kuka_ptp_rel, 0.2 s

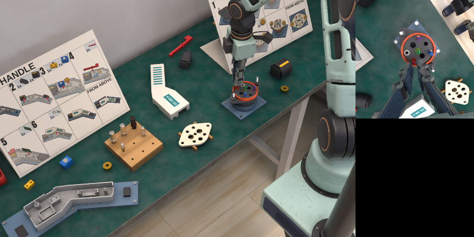R joints 37 39 27 106 -26 40 -61, 492 -134 118, 0 0 -100, -91 41 0, 12. Torso joints 380. Base. Camera -213 609 1116, 53 -37 -76, -62 -79 -4

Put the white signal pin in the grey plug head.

PTP_REL {A1 -3.58, A2 -2.18, A3 0.83, A4 0.82, A5 1.20, A6 1.21, A7 3.56}
GRIP(15.6)
